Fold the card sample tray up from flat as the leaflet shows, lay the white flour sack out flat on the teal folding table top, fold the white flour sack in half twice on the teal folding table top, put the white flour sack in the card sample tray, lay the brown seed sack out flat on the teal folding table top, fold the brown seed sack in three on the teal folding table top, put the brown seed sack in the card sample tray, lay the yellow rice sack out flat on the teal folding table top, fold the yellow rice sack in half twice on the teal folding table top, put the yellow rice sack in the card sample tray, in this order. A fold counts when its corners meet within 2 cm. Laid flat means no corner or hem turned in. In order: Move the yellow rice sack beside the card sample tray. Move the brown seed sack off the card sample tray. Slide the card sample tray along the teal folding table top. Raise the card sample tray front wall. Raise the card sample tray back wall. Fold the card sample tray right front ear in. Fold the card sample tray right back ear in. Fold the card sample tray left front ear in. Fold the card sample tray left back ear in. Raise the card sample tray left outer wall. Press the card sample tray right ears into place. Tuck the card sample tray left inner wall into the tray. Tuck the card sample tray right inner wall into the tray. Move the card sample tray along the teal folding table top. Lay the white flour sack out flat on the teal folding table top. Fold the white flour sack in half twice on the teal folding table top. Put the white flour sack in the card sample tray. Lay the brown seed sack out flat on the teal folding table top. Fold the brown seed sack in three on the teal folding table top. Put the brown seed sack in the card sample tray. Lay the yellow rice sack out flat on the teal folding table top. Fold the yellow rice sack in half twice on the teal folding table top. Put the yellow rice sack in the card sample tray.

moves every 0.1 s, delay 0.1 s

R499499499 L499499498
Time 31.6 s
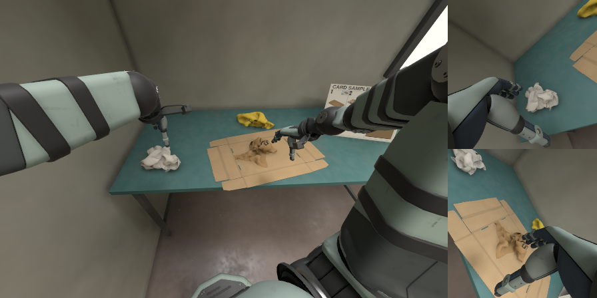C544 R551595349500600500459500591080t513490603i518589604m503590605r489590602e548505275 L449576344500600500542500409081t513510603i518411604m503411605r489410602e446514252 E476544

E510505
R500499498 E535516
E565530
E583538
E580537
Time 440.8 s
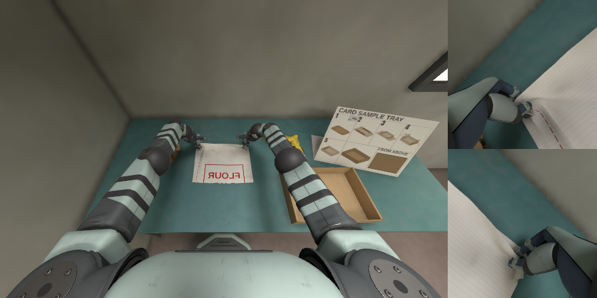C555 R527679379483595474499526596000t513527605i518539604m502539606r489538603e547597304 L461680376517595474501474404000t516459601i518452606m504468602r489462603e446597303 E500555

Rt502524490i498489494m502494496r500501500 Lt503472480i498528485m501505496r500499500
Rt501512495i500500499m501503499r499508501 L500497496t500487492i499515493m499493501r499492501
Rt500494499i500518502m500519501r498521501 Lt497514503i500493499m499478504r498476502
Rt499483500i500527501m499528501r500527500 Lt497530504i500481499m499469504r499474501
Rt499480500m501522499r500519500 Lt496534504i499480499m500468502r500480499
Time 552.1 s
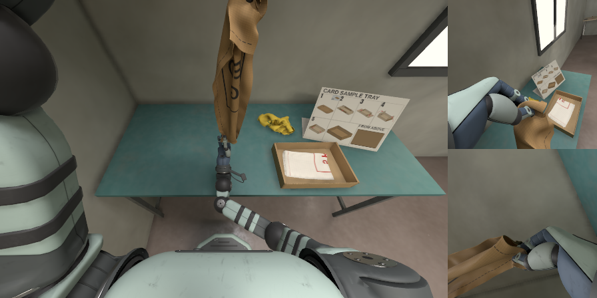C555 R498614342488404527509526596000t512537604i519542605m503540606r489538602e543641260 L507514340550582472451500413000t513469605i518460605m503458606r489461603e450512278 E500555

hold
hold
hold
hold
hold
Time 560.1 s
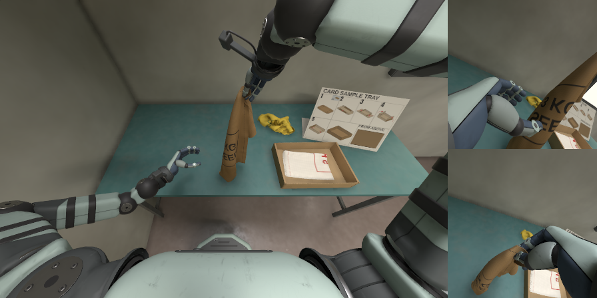C555 R512563343463593502541514590000t513541602i519543606m503540606r489538602e569511275 L471625326598509519519500402050t512492605i518429605m503429605r490429602e379591261 E500555

hold
hold
hold
hold
hold
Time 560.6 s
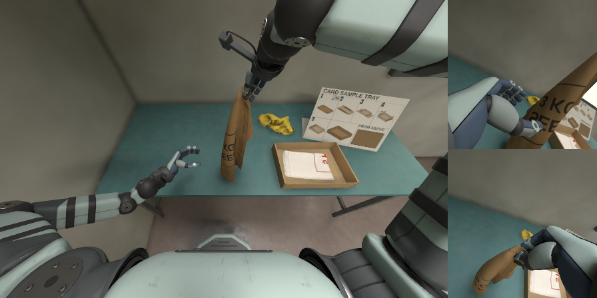C555 R512563343463593502541514590000t513541602i519543606m503540606r489538602e569511275 L471625326598509519519500402050t512492605i518429605m503429605r490429602e379591261 E500555

hold
hold
hold
hold
hold
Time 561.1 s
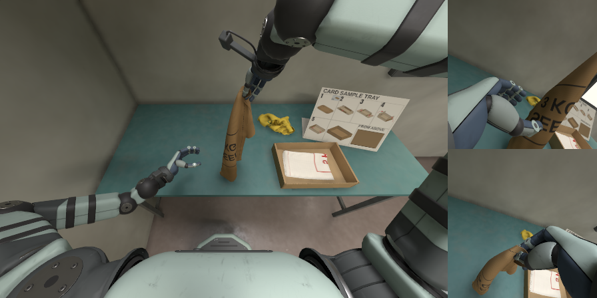C555 R512563343463593502541514590000t513541602i519543606m503540606r489538602e569511275 L471625326598509519519500402050t512492605i518429605m503429605r490429602e379591261 E500555

hold
hold
hold
hold
hold
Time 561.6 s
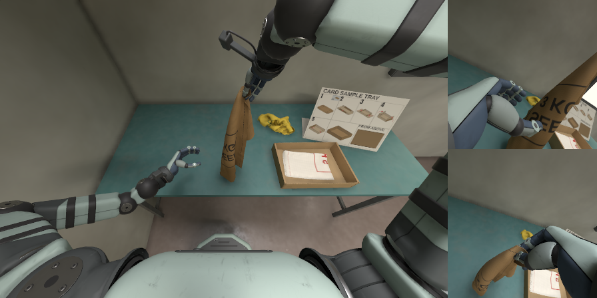C555 R512563343463593502541514590000t513541602i519543606m503540606r489538602e569511275 L471625326598509519519500402050t512492605i518429605m503429605r490429602e379591261 E500555

hold
hold
hold
hold
hold
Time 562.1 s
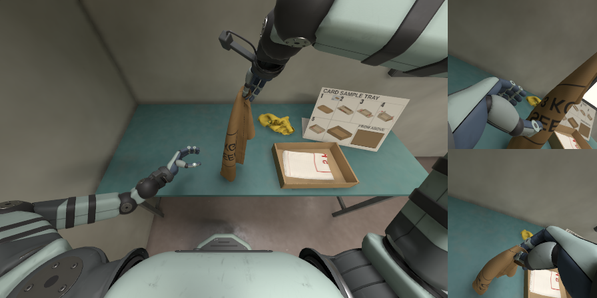C555 R512563343463593502541514590000t513541602i519543606m503540606r489538602e569511275 L471625326598509519519500402050t512492605i518429605m503429605r490429602e379591261 E500555

hold
hold
hold
hold
hold
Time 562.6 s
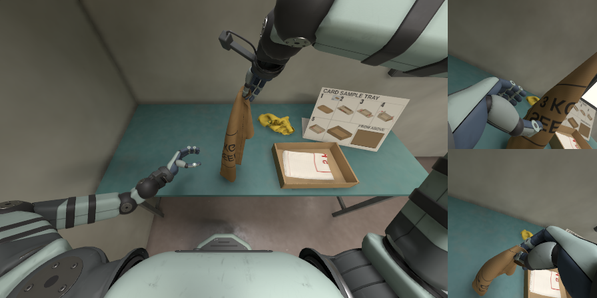C555 R512563343463593502541514590000t513541602i519543606m503540606r489538602e569511275 L471625326598509519519500402050t512492605i518429605m503429605r490429602e379591261 E500555

hold
hold
hold
hold
hold
